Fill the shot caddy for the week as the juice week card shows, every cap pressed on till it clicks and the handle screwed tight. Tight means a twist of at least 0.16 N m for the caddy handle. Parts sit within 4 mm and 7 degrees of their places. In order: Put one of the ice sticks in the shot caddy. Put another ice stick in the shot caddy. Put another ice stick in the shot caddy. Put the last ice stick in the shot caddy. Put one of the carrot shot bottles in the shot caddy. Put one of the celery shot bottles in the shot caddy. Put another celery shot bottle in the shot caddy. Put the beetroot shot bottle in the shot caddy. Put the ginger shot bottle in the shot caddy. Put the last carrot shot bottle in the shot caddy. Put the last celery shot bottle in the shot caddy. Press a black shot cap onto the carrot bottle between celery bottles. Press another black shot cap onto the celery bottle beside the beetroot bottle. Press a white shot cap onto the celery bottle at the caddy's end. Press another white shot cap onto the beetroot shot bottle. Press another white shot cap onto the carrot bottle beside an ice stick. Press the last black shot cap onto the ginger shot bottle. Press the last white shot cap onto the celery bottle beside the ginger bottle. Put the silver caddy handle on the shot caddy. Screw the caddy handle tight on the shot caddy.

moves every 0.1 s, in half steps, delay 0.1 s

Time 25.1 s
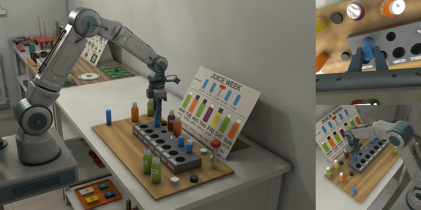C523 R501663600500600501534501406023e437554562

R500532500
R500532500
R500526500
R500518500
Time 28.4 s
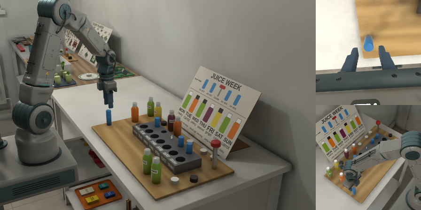C523 R444661623500600501549501413042e411544564

R497512499500500500503
R495526498
R497540497
R499546498
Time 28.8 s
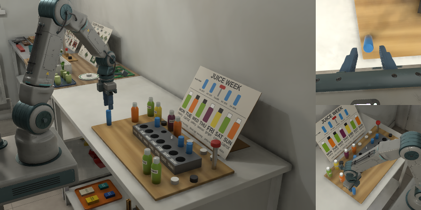C523 R444665623500600501549501413045e413546566

R500540500
R501528502
R500512500
hold
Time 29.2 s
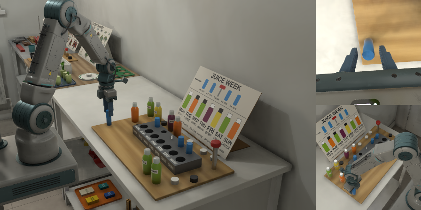C523 R443672623500600501549501413045e415548570

hold
hold
R500500500
R500500500500500500460
R500500500500500500460
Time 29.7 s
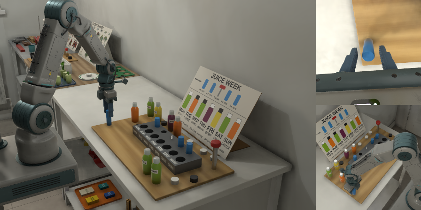C523 R443672623500600501549501413044e415548570

R500500500500500500469
hold
R504490498
R510472493
R531456480
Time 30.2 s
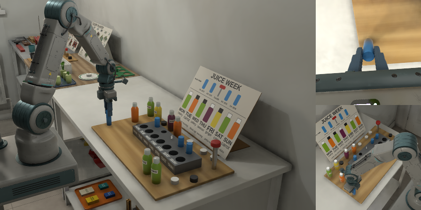C523 R444671623500600501549501413023e414547568

R557450465
R577452456
R585456450498500501500
R587458449
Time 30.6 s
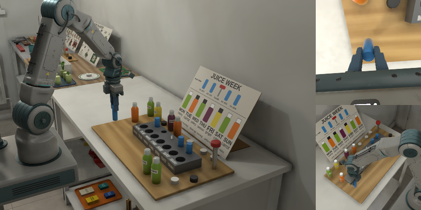C523 R456661616500600501549501413023e415544561

R589460449
R591462448
R590466446
R590472446
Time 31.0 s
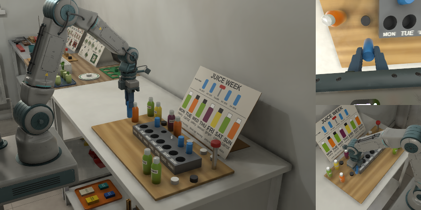C523 R474653605500600501549501413023e419545556

R592476445
R594484446
R594492446
R587512449
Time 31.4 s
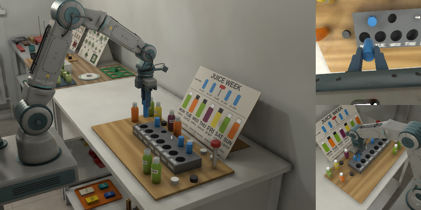C523 R494649594499600501550501413023e428547555

R573532458
R551546472
R529548486
R508536494
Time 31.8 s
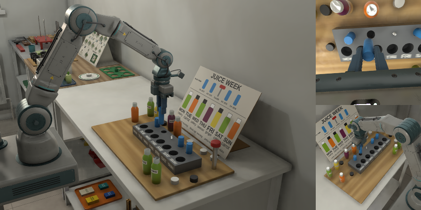C523 R507656586499600501549501413023e437553555

R501516497
hold
R500500500
hold
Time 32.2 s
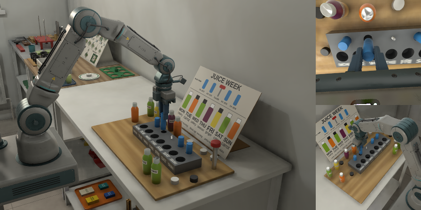C523 R508659586500600501549501413023e438553556

R501504502
R503508501
R503514503
R503516501
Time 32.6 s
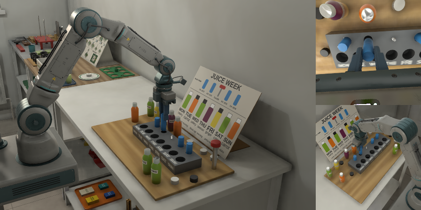C523 R508660586500600501549501413023e439554556

R500520500
R500524500
R500530500
R502532499
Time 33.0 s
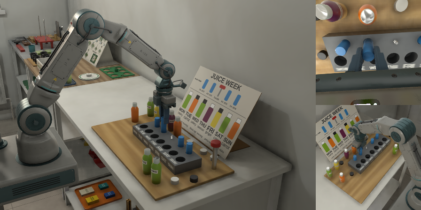C523 R508665586500600501549501413023e441555557

R502530499
R500522500
R500514500
hold
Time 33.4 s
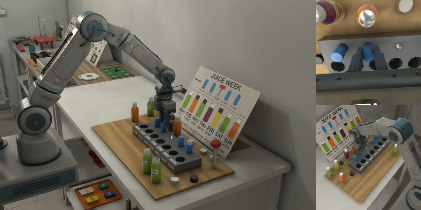C523 R508671586500600501549501413023e444557558

hold
hold
R500500500500500500519
hold
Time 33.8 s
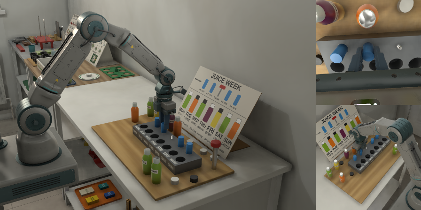C523 R508671586500600501549501413037e444557558

hold
hold
R500486500
R505464502
R517440510
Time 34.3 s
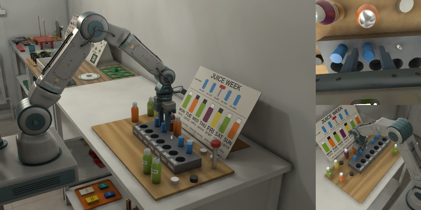C523 R508670586500600501549501413042e443557558

R537426519
R550428526
R558442529
R550472526
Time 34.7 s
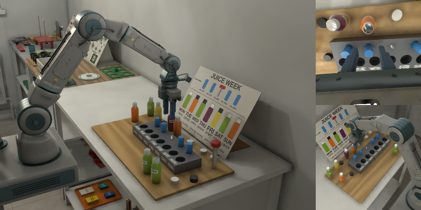C523 R515656590500600501549501413042e443556558

R531506517
R514522507
R503516503
hold
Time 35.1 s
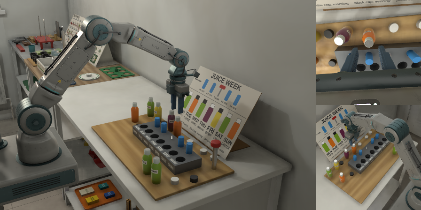C523 R522655593500600501549501413042e448561560

hold
hold
R502510499
R504522498
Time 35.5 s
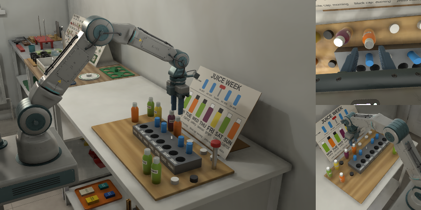C523 R522656593500600501549501413042e448561560

R504534498
R502536499
R500532500
R503524501
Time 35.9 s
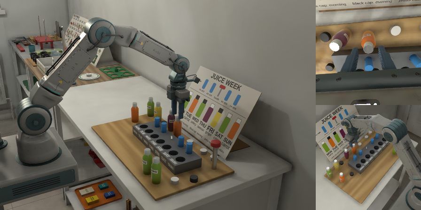C523 R523662593500600501549501413042e450564561

R500514500
hold
hold
hold
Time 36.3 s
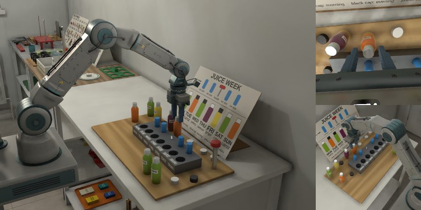C523 R523665593500600501549501413042e451564562

R500500500498500501460
R500500500500500500460
R500500500500500500466
hold
